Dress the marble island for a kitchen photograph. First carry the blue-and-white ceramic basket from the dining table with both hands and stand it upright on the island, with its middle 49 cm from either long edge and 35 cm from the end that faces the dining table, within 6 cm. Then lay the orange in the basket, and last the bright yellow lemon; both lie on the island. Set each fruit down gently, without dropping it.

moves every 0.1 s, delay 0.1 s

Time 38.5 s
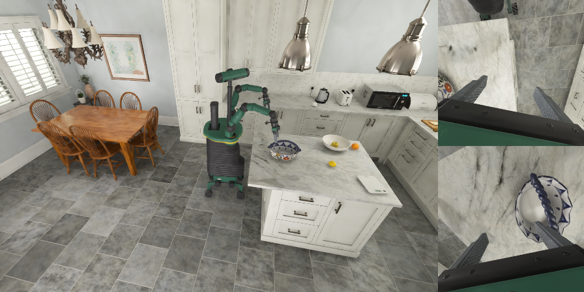C535 R642765668526596489536501593102e566704732 L651763826524596486551500586102e559696848

B520569490
B520568490
B520567490
B520566490
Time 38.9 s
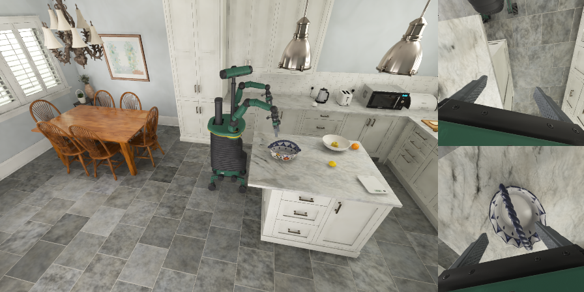C535 R650765697526596488539501592102e576704760 L666763855523596485554500584102e572696876

B519564490
B518562491
B517559491
B517556491
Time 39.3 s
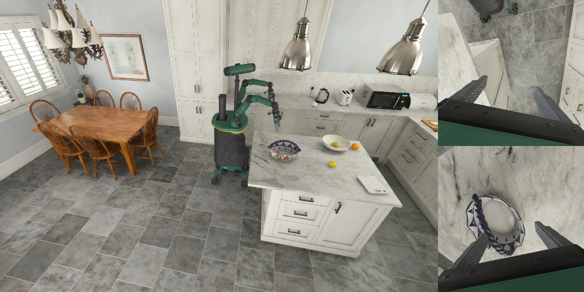C535 R659765722525596487542501591102e586704786 L679764878523596485556500583102e586696903

B516554492
B515551492
B514547493
B513543494
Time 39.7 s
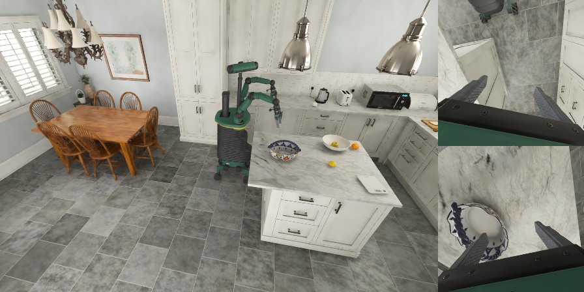C535 R666765742525596486544501590102e595704808 L690764898522596484558500581102e598696924

B512540494
B510536494
B509532495
B508528496
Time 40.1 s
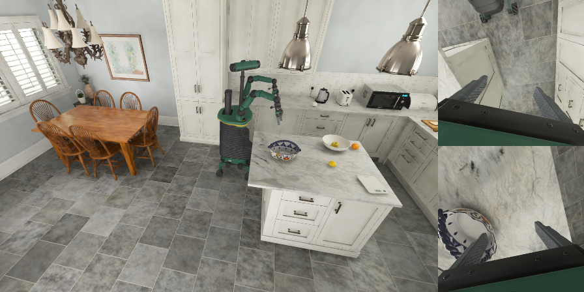C535 R672765757525596486546501589102e603704824 L699764912522596483560500580102e607696940

B507524496
B506519497
B504514498
B503509499
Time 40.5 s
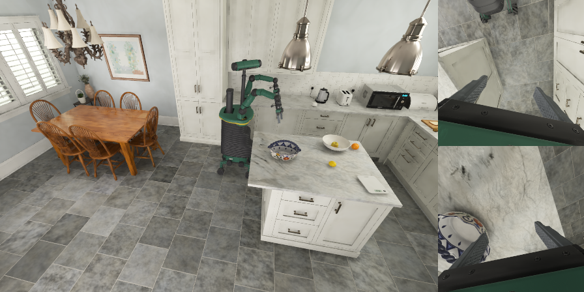C535 R676764766525596485547501588102e607704834 L705764921522596483561500579102e613696950

B501505499
hold
hold
hold
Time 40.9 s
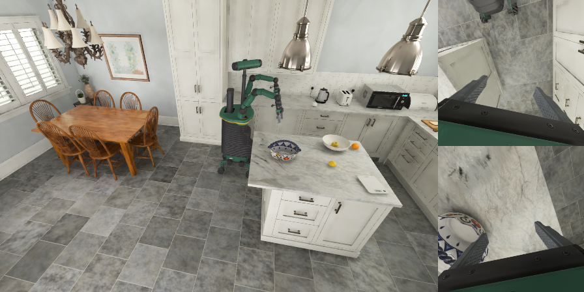C535 R676765767525596486547501588102e608704836 L706764923522596483561500579102e615696952

hold
hold
hold
hold
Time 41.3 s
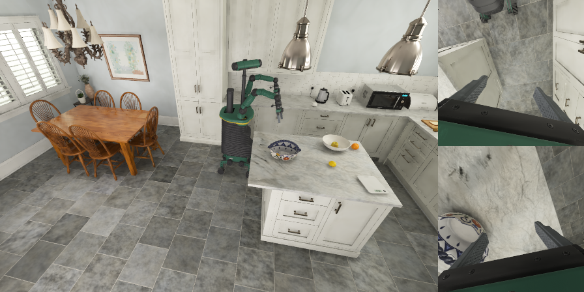C535 R676765767525596486547501588102e608704836 L706763922522596483561500579102e615696952

hold
hold
B503500500
B508500500
B514500500
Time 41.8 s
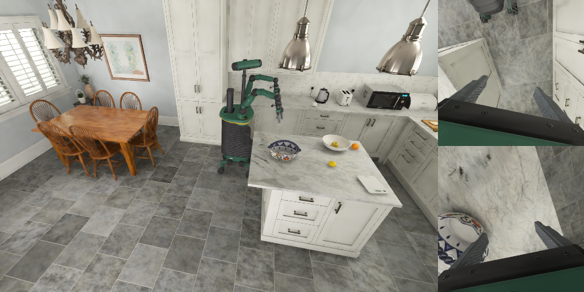C535 R676765767525596486547501588102e608704836 L706763922522596483561500579102e615696952

B520500500
B525500500
B531500500
B536500500
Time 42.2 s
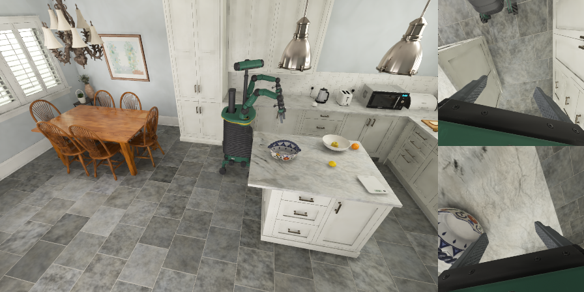C535 R685765765525596486547501588102e617704834 L714763920522596483561500579102e623696951

B541500500
B545500501
B550501501
B554501500
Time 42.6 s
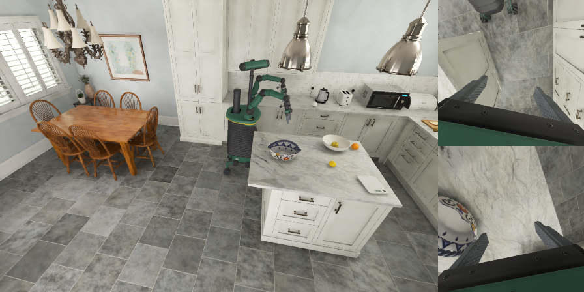C535 R702765761525596486547501588102e634704830 L731763917522596483561500579102e641696947

B557500500
B560500500
B564500500
B567500500
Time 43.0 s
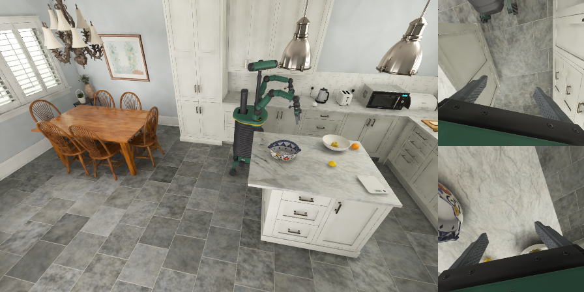C535 R727765756525596486547501588102e659704825 L756763912522596483561500579102e665696942

B568500501
B569501501
B571501500
B572501500
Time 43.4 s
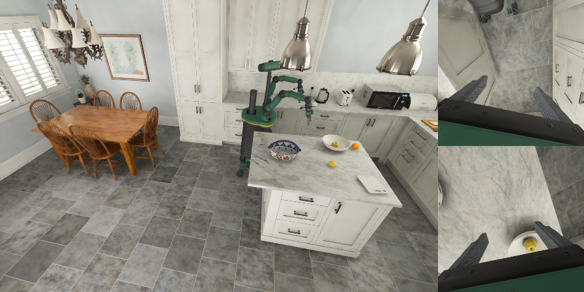C535 R757765750525596486547501588102e689704819 L786763905522596484561500579102e695696935

B572500501
B572500501
B572500500
B570501500
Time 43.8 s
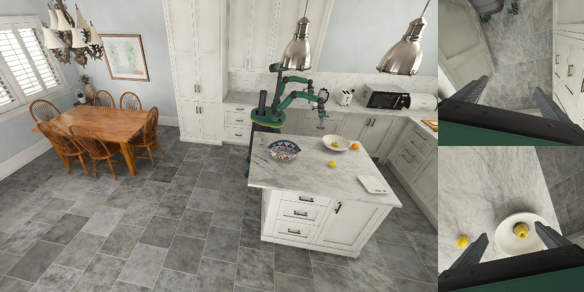C535 R789765744525596486547501588102e720704812 L818763899522596483561500580102e726696929

B568501500
B566500500
B564500501
B561500501
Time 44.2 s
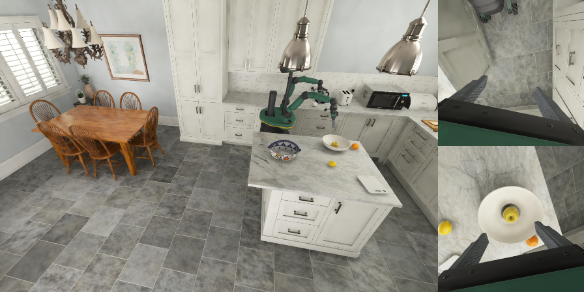C535 R819765738525596486547501588102e750704806 L848763893522596484561500579102e756696923

B558500500
B555500500
B550501500
B546501500
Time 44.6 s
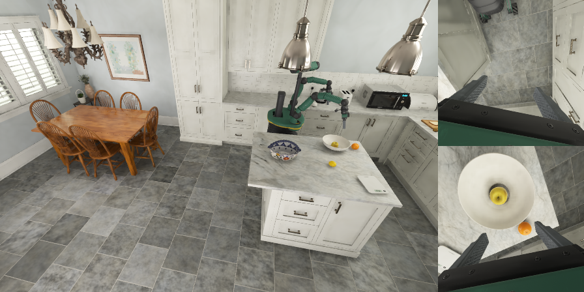C535 R845765732525596486547501588102e776704801 L873764888522596484561500580102e782696917

B541500500
B536500500
B531500500
B526500501
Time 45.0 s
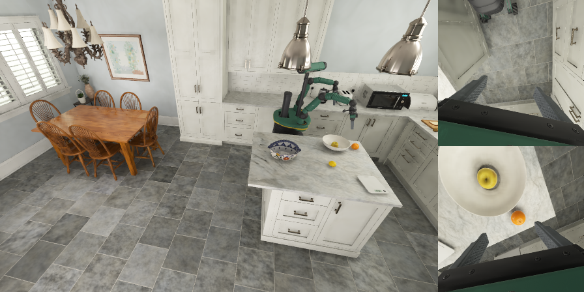C535 R862765729525596486547501588102e794704797 L890764885522596484561500580102e800696914

B521500501
B515500500
B509500500
hold
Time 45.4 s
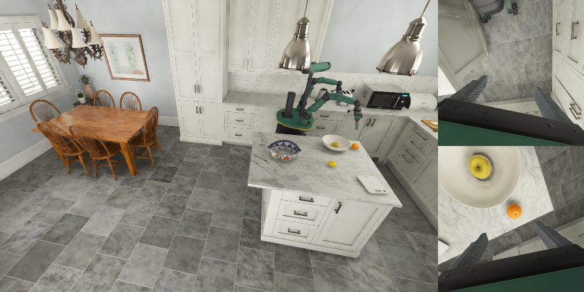C535 R873765727525596486547501588102e804704795 L901764882522596484560500580102e809696912

hold
hold
hold
hold
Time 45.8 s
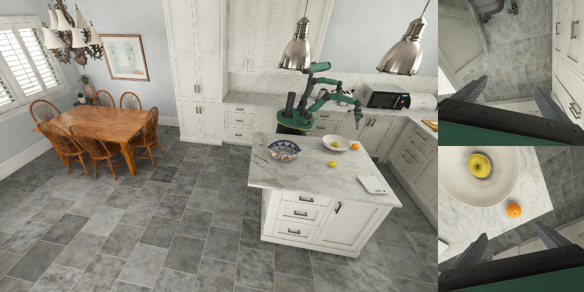C535 R873765727525596486547501588102e805704795 L901763882522596484560500580102e810696912

hold
hold
hold
R503516501
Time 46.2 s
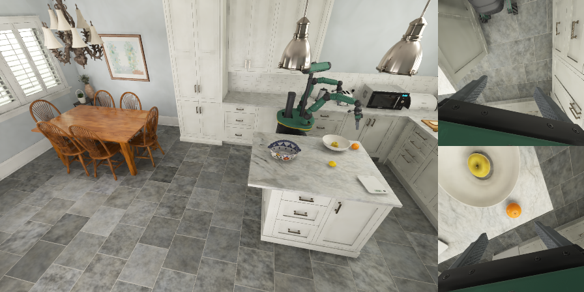C535 R874765727525596486547501588102e805704795 L902763882522596484560500580102e810696912

R509535500
R512545499
R512544498499499500500
R511543499
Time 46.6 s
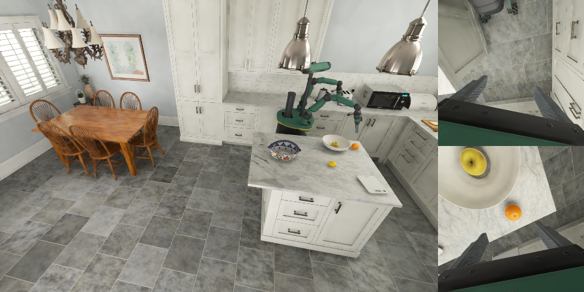C535 R877777726525596486547501588102e808706794 L902763882522596484560500580102e810696912

R511543500
R511543500
R510539499
R506524500
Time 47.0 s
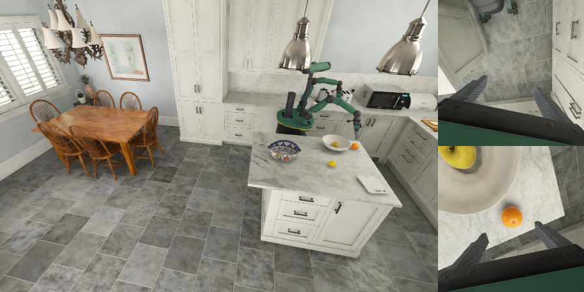C535 R881794726524596486546501589102e814710791 L902763882522596484560500580102e810696912

R501507500
R499498501
hold
hold
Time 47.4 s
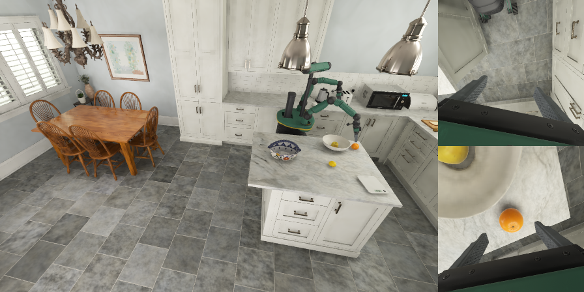C535 R884803725525596486546502589102e816712790 L902763882522596484560500580102e810696912

hold
hold
hold
hold
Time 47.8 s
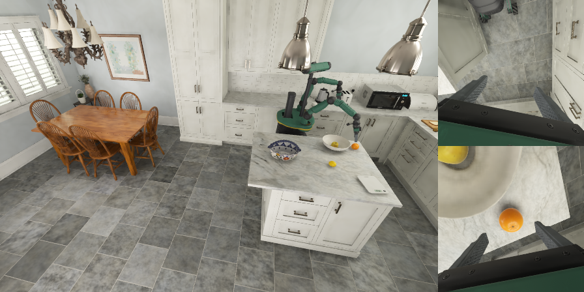C535 R884803725525596486546502589102e816712790 L902763882522596484560500580102e810696912

R504520499500499499494
R509541496499498498500
R511550494499498498494
R511546494500499499496
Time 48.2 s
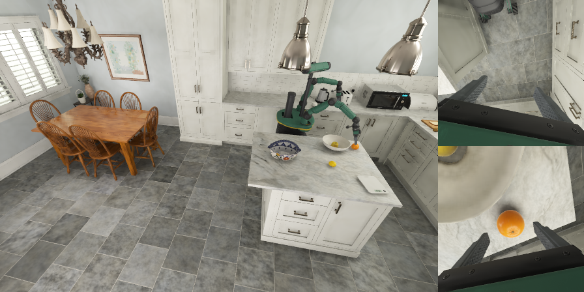C535 R886814724526595485544501590096e819716787 L901763882522596484560500580102e810696912

R509537495500500499500
R506526497
R502513500
R500503501
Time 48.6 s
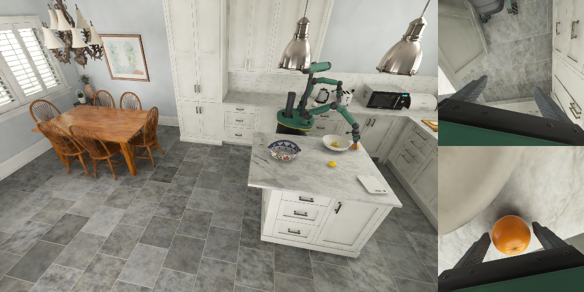C535 R890829722527595486544501590092e824724781 L902763882522596484560500580102e810696912

hold
R499498501500500500494
hold
hold
R499498501500500500494
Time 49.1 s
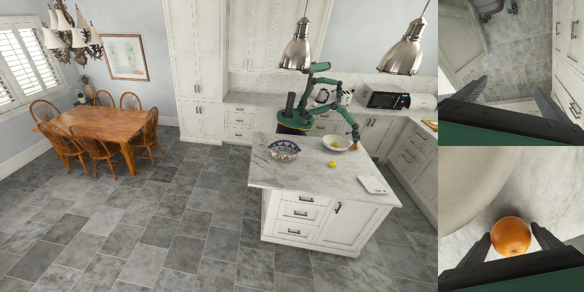C535 R890830722527595486544501590086e825725781 L902763882522596484560500580102e810696912

hold
R499498501500500500494
hold
R500498501499500500494
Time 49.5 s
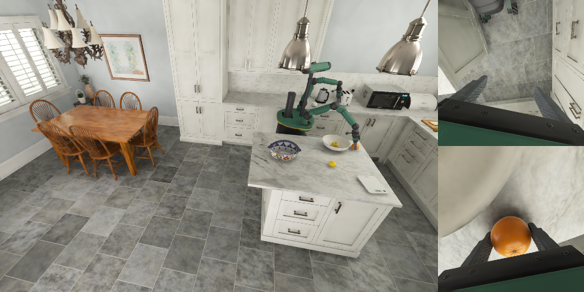C535 R890830722527595486544501590076e825725781 L902763882522596484560500580102e810696912

hold
R499498501500500499500
R499498501500500499494
R499498501500500500500
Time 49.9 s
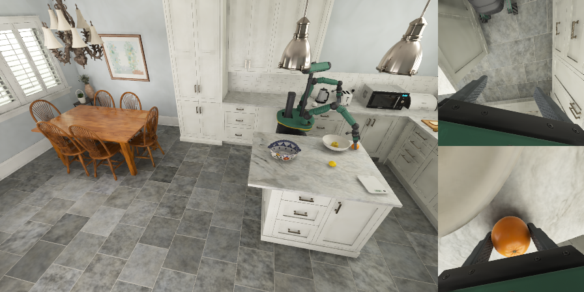C535 R890830722527595486544501590073e825725781 L902763882522596484560500580102e810696912

hold
R499498501500500500504
hold
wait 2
Re494500492
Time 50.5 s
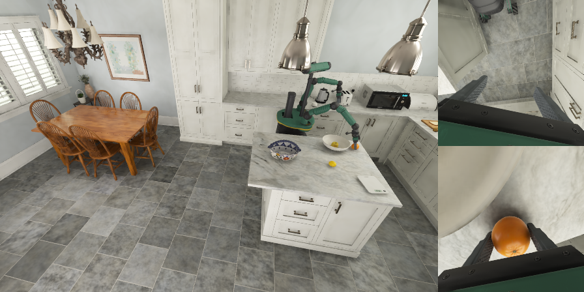C535 R890830722527595486544501590071e825725781 L902763882522596484560500580102e810696912

Re488499485
Re486500482
Re486501483
Re486502483
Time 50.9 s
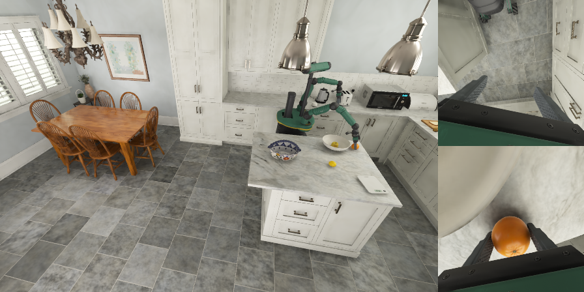C535 R890830722527595485544501590071e821725776 L902763882522596484560500580102e810696912

R500497502e487503484
R499484502500502500500e489496494
R497467501499505500500e491486506
R496451502498507500500e492480515
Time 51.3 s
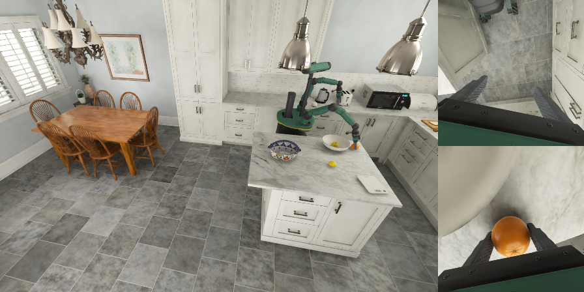C535 R890829722527595486544501590071e815724771 L902763882522596484560500580102e810696912

R495443503498508500500e492479519
R490441503498510500500
R483444502499511500500
R469454500498511500500
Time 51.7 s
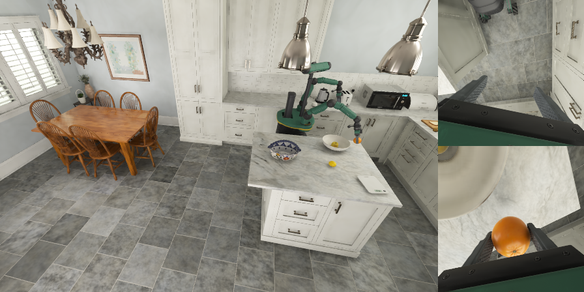C535 R888806722525595479555503583071e811715779 L902763882522596484560500580102e810696912

R455466499498511500500
R446479498498510500500
R442489498499509501500
R441495498499509501500
